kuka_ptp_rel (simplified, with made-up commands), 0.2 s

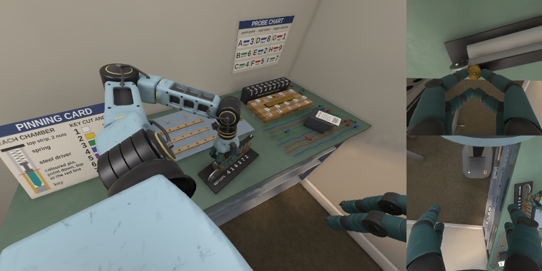R joints 128 29 -82 115 132 -98 2, 282 -43 406, 0 0 -100, 0 100 0, 112, tips 19 -66 131, 19 66 131, -19 66 131, -19 -66 131. L joints 18 93 -29 136 -92 77 40, 325 299 140, -1 -9 -100, 100 -9 0, 19, tips 19 18 131, 19 -17 131, -19 -6 127, -19 7 127. Torso joints 768. Base. Head 59 47. Camera 94 70 618, 35 58 -73, 86 -51 0

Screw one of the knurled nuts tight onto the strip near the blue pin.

L: PTP_REL {A1 -0.11, A2 -0.43, A3 0.29, A4 -0.47, A5 0.82, A6 2.45, A7 -26.03}
L: GRIP(3.3)
L: SET_thumb({thumb_x 0.1, thumb_y 1.2, thumb_z 0.1})
L: SET_index({index_x 0.0, index_y -0.9, index_z 1.0})
L: SET_middle({middle_x 0.0, middle_y -1.3, middle_z 1.2})
L: SET_ring({ring_x 0.0, ring_y 0.1, ring_z 1.0})
